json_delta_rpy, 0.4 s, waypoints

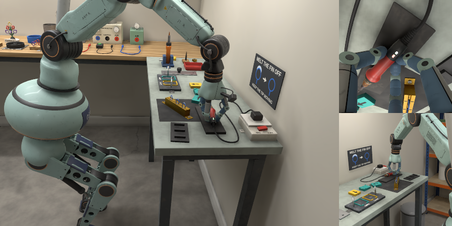R 513 -295 26, 8 2 -100, -100 2 -8, 10, tips 0 -23 146, 1 6 144, -8 5 142. Base. Camera 243 -1091 462, 13 88 -46, 99 -12 6

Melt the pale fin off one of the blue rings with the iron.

{"arm": {"position": {"x": 0.1, "y": 0.1, "z": 12.0}, "grip": 0.16, "thumb": {"thumb_x": 0.0, "thumb_y": 30.6, "thumb_z": -17.6}, "index": {"index_x": -28.6, "index_y": -23.0, "index_z": -30.7}, "middle": {"middle_x": 26.1, "middle_y": -15.1, "middle_z": -22.8}}, "base": {"forward": -0.2, "left": -0.1, "turn_left": 0.0}}
